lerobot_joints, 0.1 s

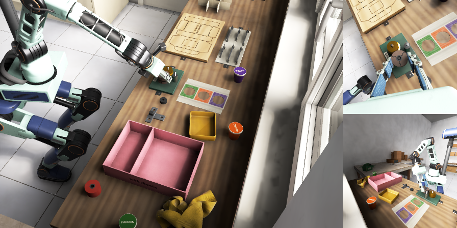R joints 37 27 22 95 29 54 -91, 588 -47 775, 30 47 -83, 84 -55 -1, 48. Torso joints 71. Base. Camera 672 -1063 1732, -3 65 -76, 100 6 2
{"j1.pos": 37.1, "j2.pos": 27.1, "j3.pos": 21.6, "j4.pos": 94.8, "j5.pos": 29.0, "j6.pos": 54.3, "j7.pos": -91.1, "grip.pos": 34, "t1.pos": 71.3, "forward.pos": 0.0, "left.pos": 0.0, "turn_left.pos": 0.0}

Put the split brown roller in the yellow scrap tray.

{"j1.pos": 36.9, "j2.pos": 25.2, "j3.pos": 21.4, "j4.pos": 92.5, "j5.pos": 28.5, "j6.pos": 57.8, "j7.pos": -88.7, "grip.pos": 28, "t1.pos": 71.4, "forward.pos": -0.1, "left.pos": 0.1, "turn_left.pos": 0.0}
